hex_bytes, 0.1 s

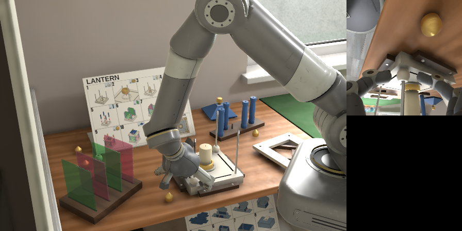R 61 755 1081, 34 84 43, -78 0 63, 48, tips 0 -36 158, 30 125 157, 0 34 160, -30 124 157. Base. Camera 793, 0 44 90, 100 1 0

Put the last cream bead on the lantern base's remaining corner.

7FE8007AE800800800AFE800800800800800800800800800800800800800800800
